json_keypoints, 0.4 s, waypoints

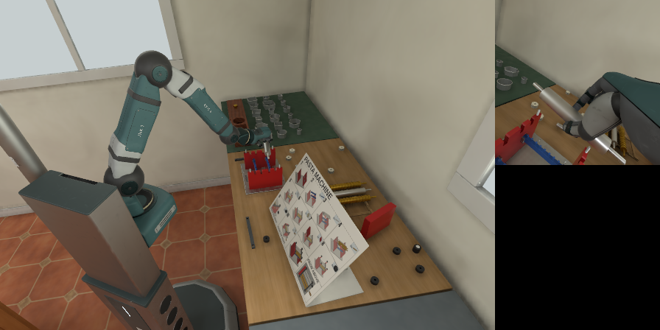R 558 -293 208, 48 -5 -88, 59 -72 36, 12, tips 15 27 124, 15 64 125, 6 45 63. Base. Camera -366 -614 865, 71 32 -62, 36 -93 -8
{"arm": {"points": [501.2, -287.2, 313.6, 548.8, -281.7, 202.4, 567.7, -305.1, 214.0], "thumb": [14.9, 27.2, 124.2], "index": [15.4, 64.1, 125.0], "middle": [6.5, 44.8, 62.9]}, "base": [0.0, 0.0, 0.000]}

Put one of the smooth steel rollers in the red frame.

{"arm": {"points": [518.9, -286.6, 240.7, 574.1, -300.6, 134.6, 586.4, -312.8, 144.5], "thumb": [17.8, 46.0, 119.0], "index": [17.8, 45.7, 118.2], "middle": [6.5, 45.0, 63.0]}}
